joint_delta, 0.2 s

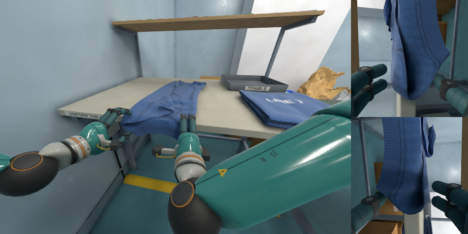R joints 81 19 -108 97 -24 -97 121, 503 47 -11, 98 16 -14, 14 0 99, 60, tips 0 -39 145, 12 38 147, -12 38 146. L joints 26 63 -53 114 -61 -48 116, 501 256 -10, 97 -17 -14, -14 2 -99, 61, tips 0 40 145, 12 -38 146, -12 -39 146. Torso joints 427. Base. Head 11 29. Camera 191 18 207, 86 17 -48, 20 -98 0

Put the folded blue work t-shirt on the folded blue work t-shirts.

R501501501502500499499493t500503500i500497500m500497500 L500501501502502500499493t500497500i500503500m500503500
